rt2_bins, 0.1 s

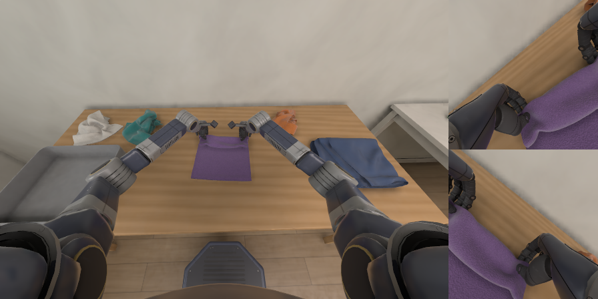R 657 -96 832, -2 7 -100, 100 10 -2, 4, tips 16 38 123, 20 58 126, 3 56 125, -13 50 121, -28 52 110. L 664 105 830, -3 -7 -100, -99 11 2, 4, tips 18 -42 121, 22 -63 126, 3 -60 125, -12 -56 122, -28 -57 109. Base. Head 0 52. Camera 110 0 1427, 62 0 -79, 0 -100 0

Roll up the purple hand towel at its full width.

0 126 128 135 129 119 127 255 128 128 128 128 127 128 128 128 128 128 128 128 128 128 128 126 128 135 127 116 129 255 128 128 128 128 128 128 128 128 128 128 128 128 128 128 128 128 128 128 128 128
